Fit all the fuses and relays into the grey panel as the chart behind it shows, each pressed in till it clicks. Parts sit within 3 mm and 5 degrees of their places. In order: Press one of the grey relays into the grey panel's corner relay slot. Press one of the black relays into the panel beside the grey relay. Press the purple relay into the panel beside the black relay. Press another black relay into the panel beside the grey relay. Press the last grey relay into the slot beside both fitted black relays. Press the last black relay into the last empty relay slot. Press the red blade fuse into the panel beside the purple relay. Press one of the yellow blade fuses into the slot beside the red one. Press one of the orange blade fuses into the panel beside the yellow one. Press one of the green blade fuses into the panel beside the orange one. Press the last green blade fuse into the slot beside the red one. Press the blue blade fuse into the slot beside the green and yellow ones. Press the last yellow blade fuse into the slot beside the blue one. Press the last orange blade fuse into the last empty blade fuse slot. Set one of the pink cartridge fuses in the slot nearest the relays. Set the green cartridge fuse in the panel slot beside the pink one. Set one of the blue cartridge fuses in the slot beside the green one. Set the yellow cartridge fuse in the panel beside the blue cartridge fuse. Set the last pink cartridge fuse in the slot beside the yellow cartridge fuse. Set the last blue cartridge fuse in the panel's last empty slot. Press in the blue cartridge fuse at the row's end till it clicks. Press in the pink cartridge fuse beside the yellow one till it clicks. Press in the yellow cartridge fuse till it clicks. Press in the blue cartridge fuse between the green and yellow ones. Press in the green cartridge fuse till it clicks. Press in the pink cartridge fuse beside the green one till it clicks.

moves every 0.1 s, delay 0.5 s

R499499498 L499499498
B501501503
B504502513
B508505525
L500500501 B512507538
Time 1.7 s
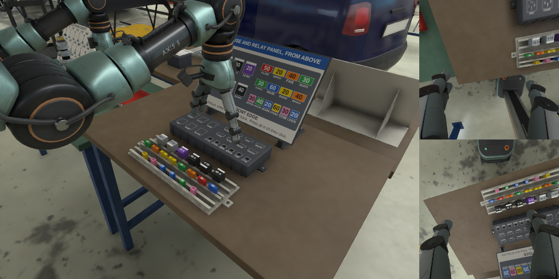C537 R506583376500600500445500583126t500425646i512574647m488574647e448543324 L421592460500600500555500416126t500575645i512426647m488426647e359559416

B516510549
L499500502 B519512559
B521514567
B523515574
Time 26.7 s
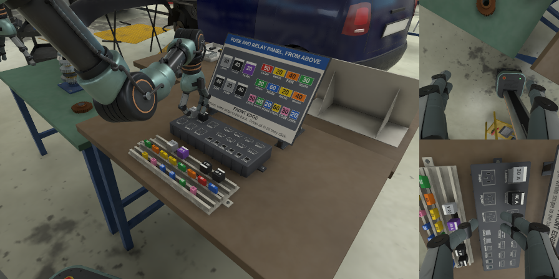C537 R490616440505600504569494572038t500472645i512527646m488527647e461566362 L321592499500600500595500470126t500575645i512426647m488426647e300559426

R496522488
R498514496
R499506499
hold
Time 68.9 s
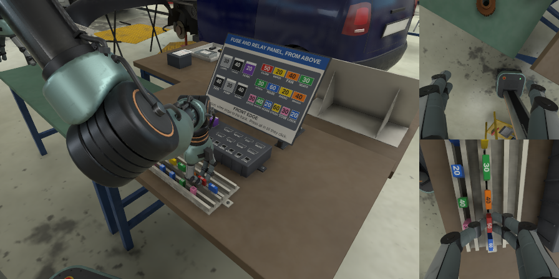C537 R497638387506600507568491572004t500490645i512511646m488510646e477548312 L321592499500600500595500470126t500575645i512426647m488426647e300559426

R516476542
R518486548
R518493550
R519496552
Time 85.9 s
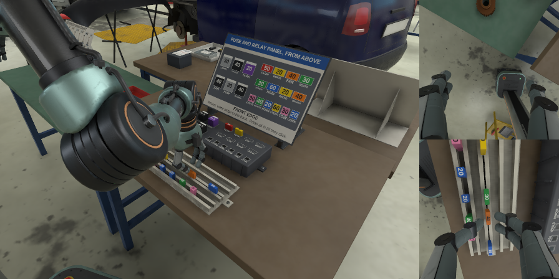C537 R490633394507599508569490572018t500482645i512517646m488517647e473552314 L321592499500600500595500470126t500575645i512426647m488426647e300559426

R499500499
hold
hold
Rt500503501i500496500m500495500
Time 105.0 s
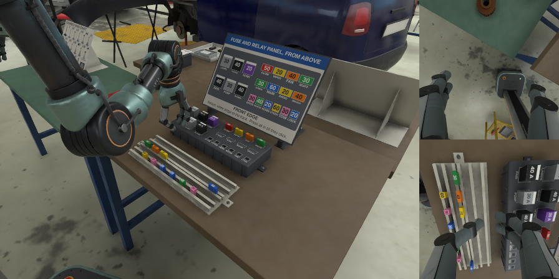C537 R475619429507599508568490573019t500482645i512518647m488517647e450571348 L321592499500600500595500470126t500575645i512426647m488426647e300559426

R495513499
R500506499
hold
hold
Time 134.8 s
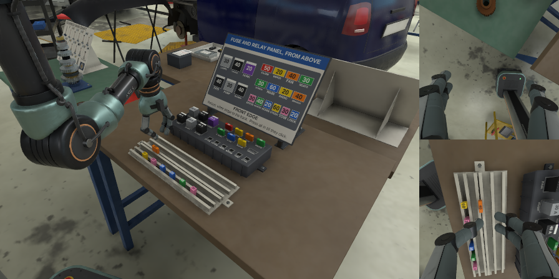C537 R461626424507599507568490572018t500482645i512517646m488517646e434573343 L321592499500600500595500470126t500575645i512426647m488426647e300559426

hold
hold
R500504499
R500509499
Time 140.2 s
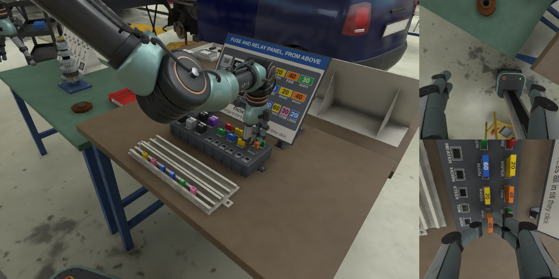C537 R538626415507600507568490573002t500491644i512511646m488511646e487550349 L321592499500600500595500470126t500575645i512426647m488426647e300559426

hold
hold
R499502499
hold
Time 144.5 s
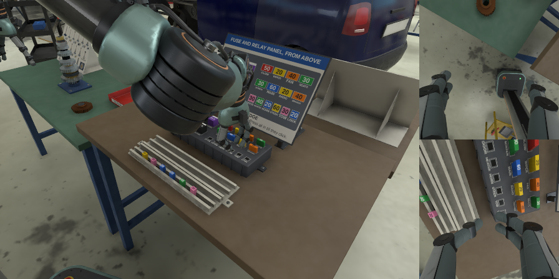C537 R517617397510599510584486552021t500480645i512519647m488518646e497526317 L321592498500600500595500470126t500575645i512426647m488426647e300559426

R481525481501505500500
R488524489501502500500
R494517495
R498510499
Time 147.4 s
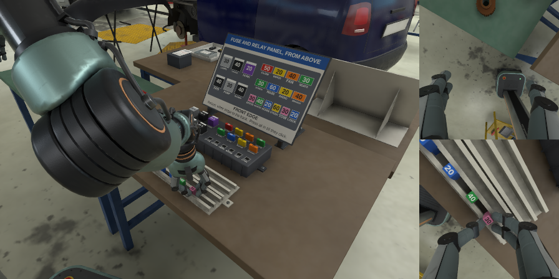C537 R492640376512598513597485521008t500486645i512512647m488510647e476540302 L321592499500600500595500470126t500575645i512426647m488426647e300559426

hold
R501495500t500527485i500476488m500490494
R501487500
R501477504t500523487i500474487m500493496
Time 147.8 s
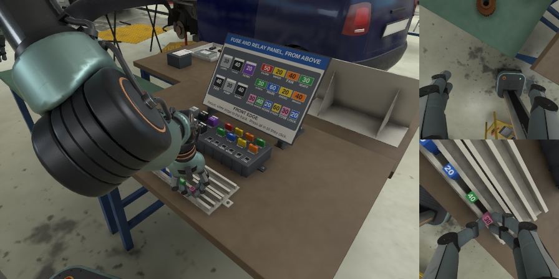C537 R492639376512598513597485521004t500486645i512511646m488504645e476540301 L321592499500600500595500470126t500575645i512426647m488426647e300559426

R503467515i500473486
R505467528500501501500
R508475539499501501500
R511484547499501501500
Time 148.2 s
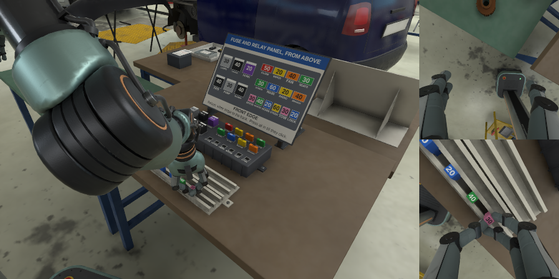C537 R492637376512598513597485521000t500491643i512512647m488495640e479537302 L321592499500600500595500470126t500575645i512426647m488426647e300559426

R511491549499501501500
R509495548500501502500
R509497550500501502500
R510499550499502501500
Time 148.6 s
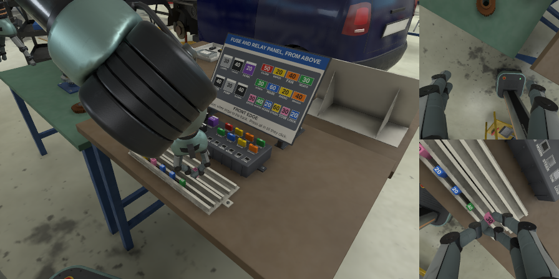C537 R495625387511599512597486521000t500491643i512512647m488495640e487533308 L321592499500600500595500470126t500575645i512426647m488426647e300559426

R510500549499502501500
R509501544
R507504536t500522488i500472485
R504507522500500500500
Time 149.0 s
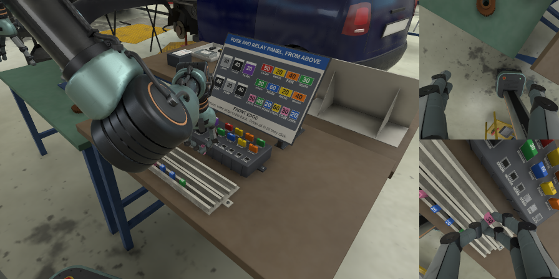C537 R500623408509599511598489519000t500491643i512512647m488495640e478553324 L321592499500600500595500470126t500575645i512426647m488426647e300559426

R502507510
R500504502
R500502499
hold
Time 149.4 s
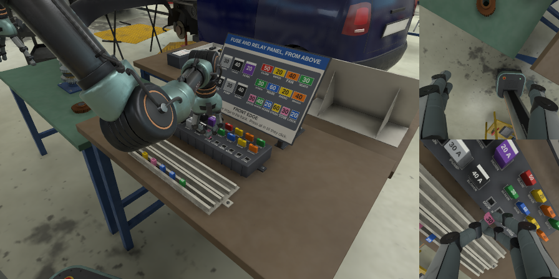C537 R504624427507599510598491518000t500491643i512512647m488495640e472562346 L321592499500600500595500470126t500575645i512426647m488426647e300559426

hold
hold
R499501499501500500500
R499503498501500501500
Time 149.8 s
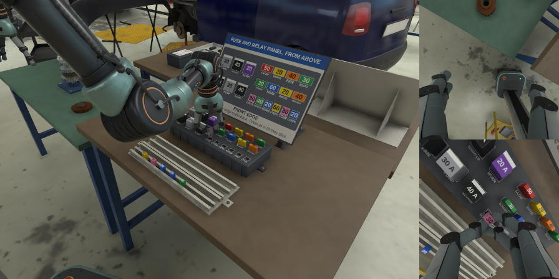C537 R504627430507599510598491518000t500491644i512512647m488495641e470563351 L321592499500600500595500470126t500575645i512426647m488426647e300559426

R500504498
R500504498t500521488i500471484
R500504499
R499505499
R499506499
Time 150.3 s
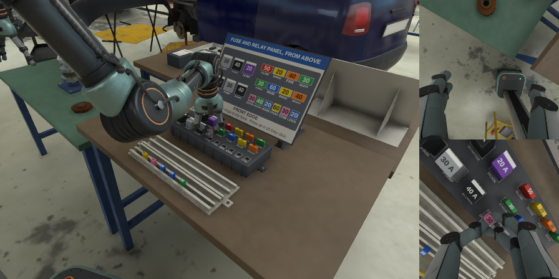C537 R504628430506599511598492518000t500491644i512512647m488495641e470563350 L321592499500600500595500470126t500575645i512426647m488426647e300559426

R499506498
hold
hold
hold
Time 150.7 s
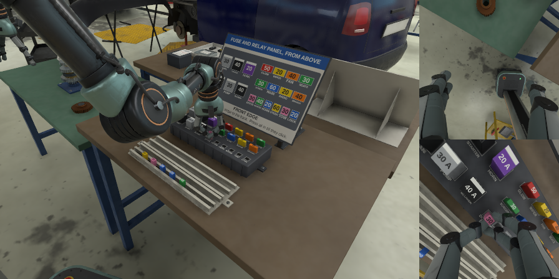C537 R504630430506599511598492518000t500491644i512512647m488495641e469563351 L321592499500600500595500470126t500575645i512426647m488426647e300559426

Rt500511495i500484493m500496498
R499503498t500500501i500499500m500499500
Rt500499500i500501500m500501500
Rt500498500i500502500m500503500
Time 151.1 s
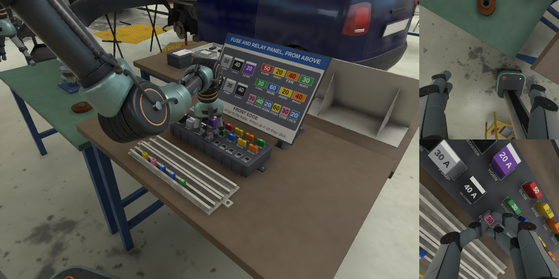C537 R504631430506599511598492518000t500491643i512512647m488495641e469563351 L321592499500600500595500470126t500575645i512426647m488426647e300559426

Rt500497499i500503500m500504500
Rt500494500i500505499m500514502
Rt500493501i500505499m500517504
Rt500493502i500503500m500516505
Rt500493502i500501500m500510504
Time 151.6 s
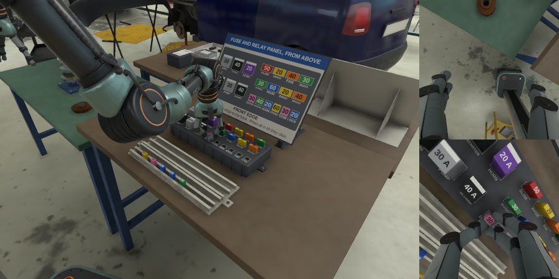C537 R504631430506599511598492518000t500489644i512514648m488496641e469563351 L321592499500600500595500470126t500575645i512426647m488426647e300559426

R500500499t500493502m500506502
Rt500493502i500499500
R499500499
R499494499t500494502m500501500
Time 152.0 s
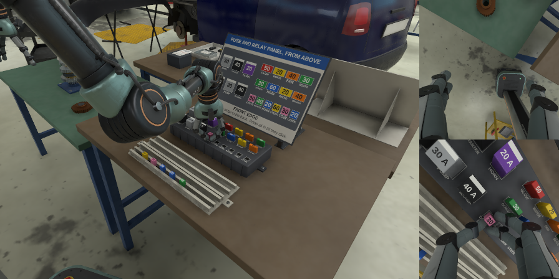C537 R504631430506599511598492518012t500485644i512519647m488510643e469563351 L321592499500600500595500470126t500575645i512426647m488426647e300559426

R499485499
R497477491t500499501
R490474475500500499500t500503500
R483478460500499498500t500504499
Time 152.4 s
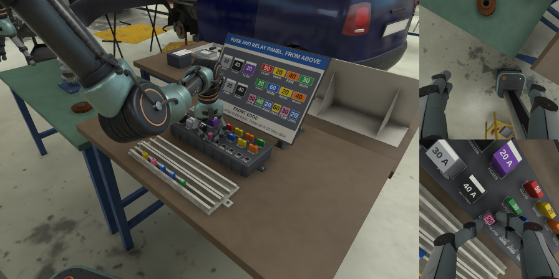C537 R505631430506599511598492518020t500482645i512519647m488517646e469563351 L321592499500600500595500470126t500575645i512426647m488426647e300559426

R479488452501498498500
R478497448501498498500
R477501448501498498500
R477504449500498499500
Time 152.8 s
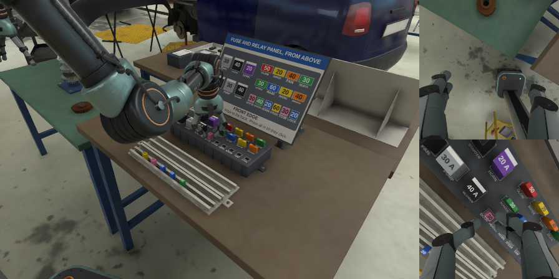C537 R503625427506599511598492518024t500477647i512518647m488518646e472561343 L321592499500600500595500470126t500575645i512426647m488426647e300559426

R477509450500498499500
R480516456500498499500
R485524466
R491524479
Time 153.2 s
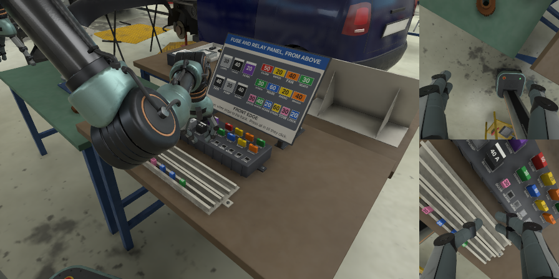C537 R494621407510599512597488520021t500480646i512518647m488518646e477551319 L321592498500600500595500470126t500575645i512426647m488426647e300559426

R495518490500500500500
R498510497
hold
hold
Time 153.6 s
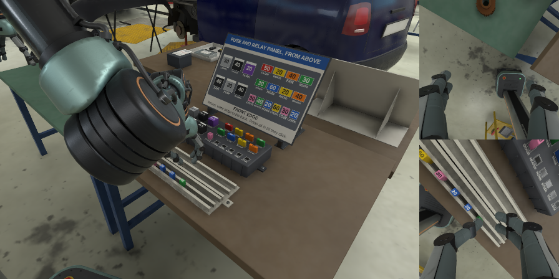C537 R486626388512599513596486523021t500480646i512518647m488518646e477542305 L321592499500600500595500470126t500575645i512426647m488426647e300559426

hold
hold
R500504499
R501509500500501500500
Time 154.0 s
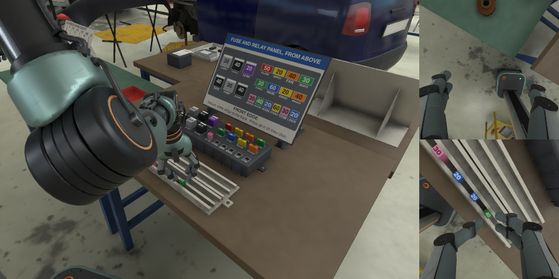C537 R484633384512599513596486523021t500480646i512518647m488518646e472545303 L321592499500600500595500470126t500575645i512426647m488426647e300559426

R500513500
R500513500
R499510499
R500506499
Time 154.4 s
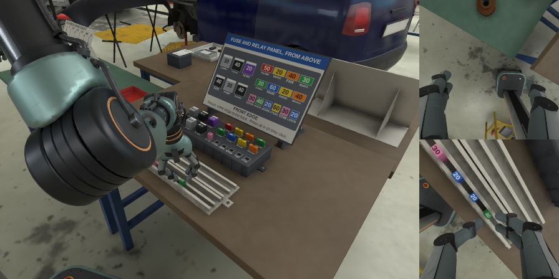C537 R484633384512599512596486523021t500480646i512518647m488518646e471546303 L321592499500600500595500470126t500575645i512426647m488426647e300559426

hold
hold
hold
Rt500505500i500494500m500496501
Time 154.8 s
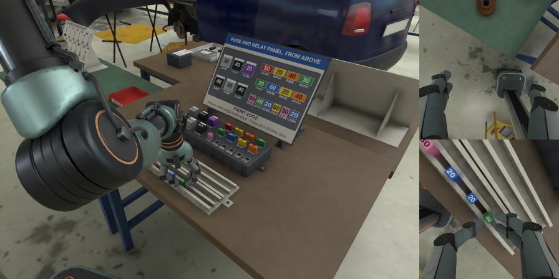C537 R484639384512599512597486522021t500480646i512518647m488518646e466550305 L321592499500600500595500470126t500575645i512426647m488426647e300559426

hold
Rt500505500i500494500m500495500
Rt500501500i500494500m500494500
Ri500494500m500494500
Ri500494500m500494500
Ri500499499m500494499
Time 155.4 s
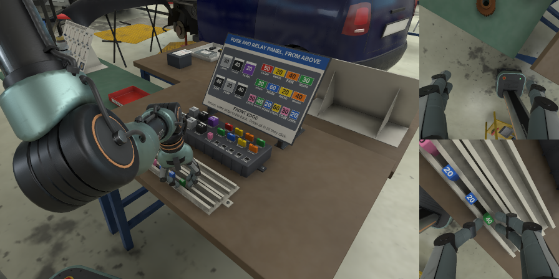C537 R484639384512599512597486522017t500482646i512516647m488517647e466551305 L321592499500600500595500470126t500575645i512426647m488426647e300559426

Rt500506498i500495498m500496498
R499500499t500518493i500487494m500489495
Rt500527486i500479490m500483491
R500495500t500527485i500479489
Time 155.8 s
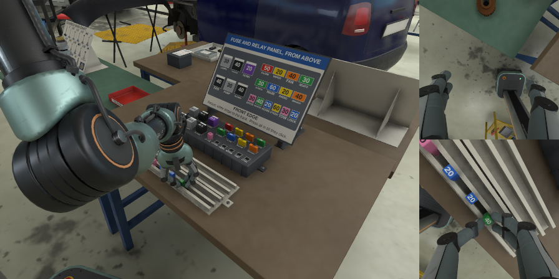C537 R484639384512599512597486522010t500484646i512510647m488510647e466551305 L321592499500600500595500470126t500575645i512426647m488426647e300559426

R501486500t500528484i500476488m500490494
R505476506t500524486i500475486
R511469516t500522488i500472485m500493496
R518470528500501501500
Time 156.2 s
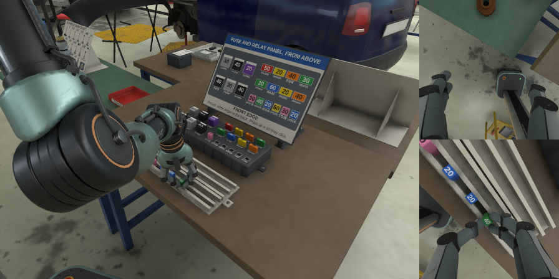C537 R484640384511599512597486522003t500485646i512509647m488501644e466551305 L321592499500600500595500470126t500575645i512426647m488426647e300559426

R523480537
R526489542499502502500
R527494544499502502500
R527497545500502502500
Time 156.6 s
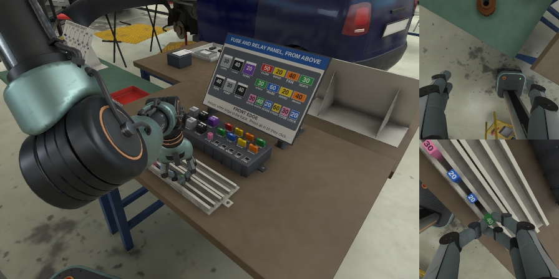C537 R485633386512599512597486522000t500490643i512511648m488494640e474546306 L321592499500600500595500470126t500575645i512426647m488426647e300559426

R527498544i500471484
R524499539499501501500
R520500532
R513502521500501500500
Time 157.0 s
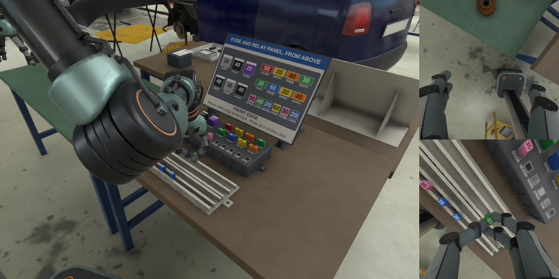C537 R494626400510599512597488520000t500490643i512511648m488494640e477550316 L321592499500600500595500470126t500575645i512426647m488426647e300559426

R507503510
R503503503
hold
hold
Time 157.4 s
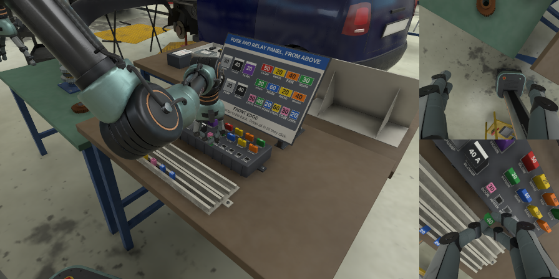C537 R507625420507599510598491518000t500490643i512511648m488494640e475559342 L321592499500600500595500470126t500575645i512426647m488426647e300559426

hold
Rt500521489i500470483
hold
hold
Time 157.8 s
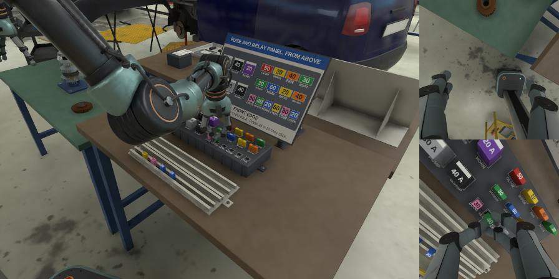C537 R510627425507599510598491517000t500490643i512511648m488494640e475560346 L321592499500600500595500470126t500575645i512426647m488426647e300559426

R499501499501499499500
R498502499502499498500
R498503499502500498500
R499504499
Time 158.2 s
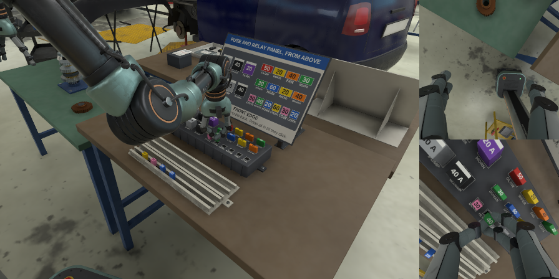C537 R510627425507599510598491517000t500490644i512511648m488494640e475560346 L321592499500600500595500470126t500575645i512426647m488426647e300559426

R500505499
R500505500
R499506498
R499506497i500469482
